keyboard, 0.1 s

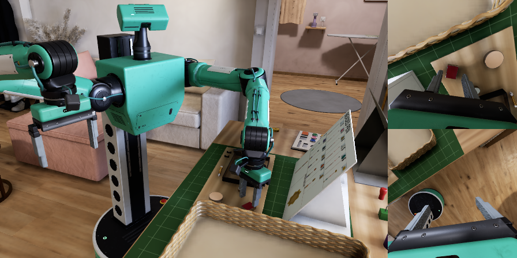R -280 320 598, 0 100 0, -67 0 -74, 110. L 180 573 770, -1 100 0, -58 -1 82, 46. Base. Camera 624, 0 40 92, 100 -1 0

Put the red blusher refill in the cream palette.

L> d1 f5 w1 x6
